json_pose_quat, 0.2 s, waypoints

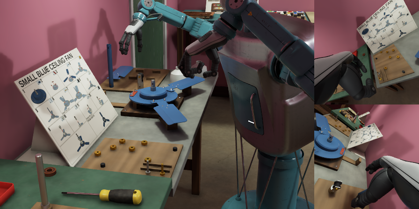R 431 -537 180, 9 6 -99, 84 54 11, 86, tips 15 -4 124, 21 97 126, 4 97 126. L 465 230 273, 0 0 -100, -97 25 0, 11, tips 18 -28 106, 17 -66 108, 6 -43 74. Base. Camera 928 1211 616, -31 -88 -36, -94 33 -2
{"right": {"position": [0.431, -0.537, 0.180], "rotation": [0.024, 0.478, 0.877, 0.047], "gripper": 0.086, "thumb": [0.015, -0.004, 0.124], "index": [0.021, 0.097, 0.126], "middle": [0.004, 0.097, 0.126]}, "left": {"position": [0.465, 0.230, 0.273], "rotation": [0.001, 0.611, -0.792, 0.001], "gripper": 0.011, "thumb": [0.018, -0.028, 0.106], "index": [0.017, -0.066, 0.108], "middle": [0.006, -0.043, 0.074]}, "base": [0.000, 0.000, 0.000]}

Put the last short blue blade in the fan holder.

{"right": {"position": [0.431, -0.629, 0.152], "rotation": [0.037, 0.688, 0.724, 0.035], "middle": [0.004, 0.098, 0.126]}, "left": {"position": [0.466, 0.229, 0.272], "rotation": [-0.001, 0.608, -0.794, 0.001], "thumb": [0.018, -0.028, 0.107], "index": [0.017, -0.065, 0.108], "middle": [0.006, -0.043, 0.073]}, "base": [0.000, 0.000, -0.001]}
